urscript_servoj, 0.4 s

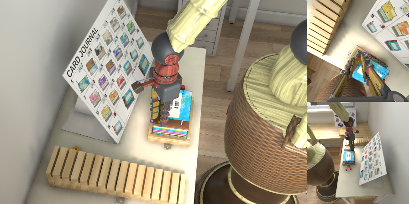R joints -37 -5 45 108 -1 31 166, 362 242 903, 0 -1 -100, 79 -62 1, 21. Torso joints 220. Camera 99 953 1876, 24 -59 -77, -90 -43 5
servoj([-0.6397, -0.0793, 0.7894, 1.8933, -0.0238, 0.5376, 2.8949])
rq_move(214)
set_torso([0.220])

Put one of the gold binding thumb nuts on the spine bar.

servoj([-0.6416, -0.0780, 0.7904, 1.8922, -0.0238, 0.5353, 2.9288])
rq_move(194)
